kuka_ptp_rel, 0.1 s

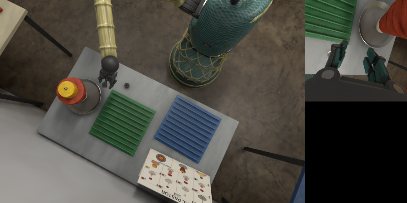R joints 149 49 29 109 101 66 42, 739 -404 173, 28 -19 -94, -1 -98 19, 56. Torso joints 468. Base. Camera 815 -28 1229, -11 -8 -99, -51 86 -1

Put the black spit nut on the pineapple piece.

PTP_REL {A1 -1.89, A2 0.13, A3 1.07, A4 0.36, A5 2.47, A6 0.51, A7 -4.88}
